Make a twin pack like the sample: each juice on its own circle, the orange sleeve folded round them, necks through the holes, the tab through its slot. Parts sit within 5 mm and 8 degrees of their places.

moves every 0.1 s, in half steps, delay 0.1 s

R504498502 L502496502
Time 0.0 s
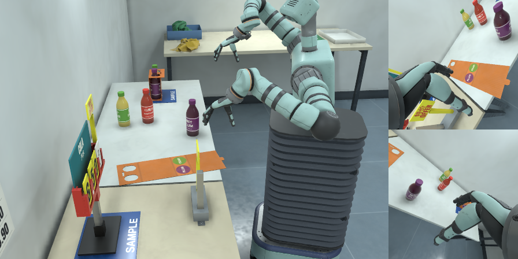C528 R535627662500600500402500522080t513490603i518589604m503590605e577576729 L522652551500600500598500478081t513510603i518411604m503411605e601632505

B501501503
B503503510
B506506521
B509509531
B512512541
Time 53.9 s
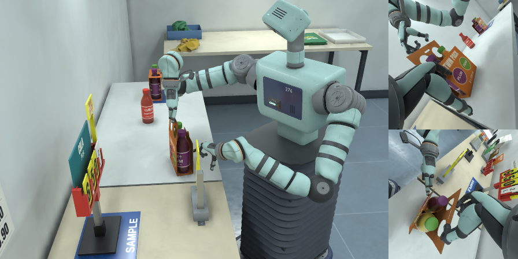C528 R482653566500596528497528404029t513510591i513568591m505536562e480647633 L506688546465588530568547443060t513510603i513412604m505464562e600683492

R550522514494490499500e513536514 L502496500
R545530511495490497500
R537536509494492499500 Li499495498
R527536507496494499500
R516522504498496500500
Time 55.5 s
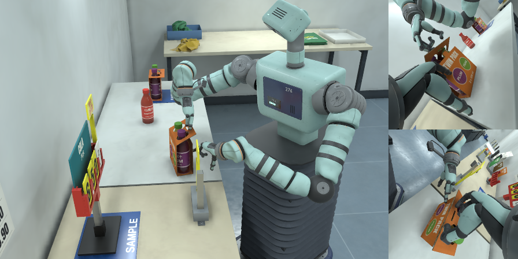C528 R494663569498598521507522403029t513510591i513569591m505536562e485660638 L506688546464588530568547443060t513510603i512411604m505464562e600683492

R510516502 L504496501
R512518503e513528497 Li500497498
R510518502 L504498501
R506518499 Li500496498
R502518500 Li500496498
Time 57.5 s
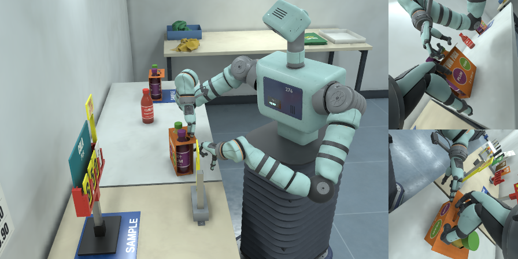C528 R496672569498598521507521403029t513510591i513568591m505536562e490669639 L507688547464588530568547443061t513510603i514410604m505464562e600683492

R504460501t500490510i500517513 L545484484i499494496
R505436505t500487512i501516511e469444499 L561470470i500499500e548494471
R502422515t499485508i501512504e468432506 L562454456i500502501
R494424533t502488503i500504500e475432527 L553448451i500503501
R483436553t500494500e489446547 L541454461
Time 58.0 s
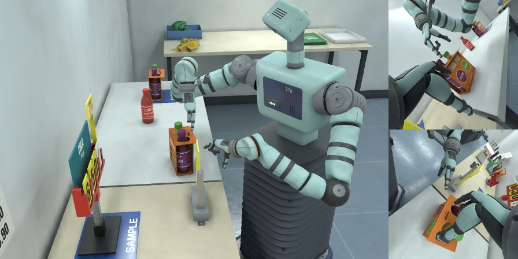C528 R495658572498598521507522403055t513494604i513588604m505536562e484658640 L519681539464588530568547443061t513510603i513409603m505464562e610681485

R474448566t500497499 L525468475
R471456569 L511486490
R475462560e511458564
R483472545
R491482529
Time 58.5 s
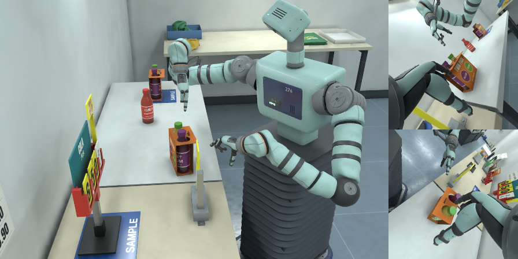C528 R488646588498598521507521402060t513489603i513589603m505536562e484644656 L523676534464588530568547443060t513510603i513411604m505464562e614676479

R497490512
hold
hold
hold
hold
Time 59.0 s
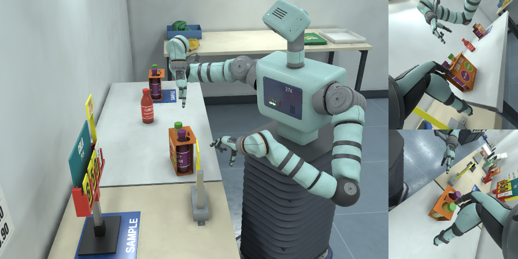C528 R487645590498598522507522403061t513489603i513589603m505536562e485642660 L523676534465588530568547443060t513510603i513411604m505464562e614676479

hold
hold
hold
hold
hold
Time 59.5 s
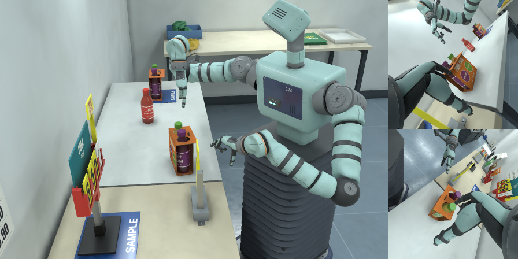C528 R487645591498598522507522403061t513489603i513589603m505536562e485642660 L523676534465588530568547443060t513510603i513411604m505464562e614676479

hold
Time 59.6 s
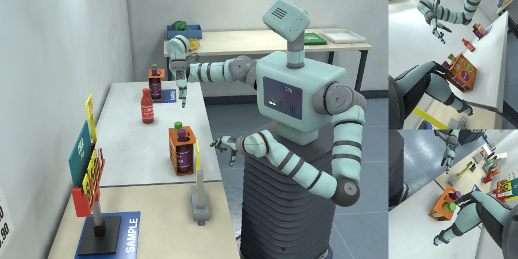C528 R487645590498598522507522403061t513489603i513589603m505536562e485642660 L523676534465588530568547443060t513510603i513411604m505464562e614676479

hold
hold
hold
hold
hold
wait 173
done
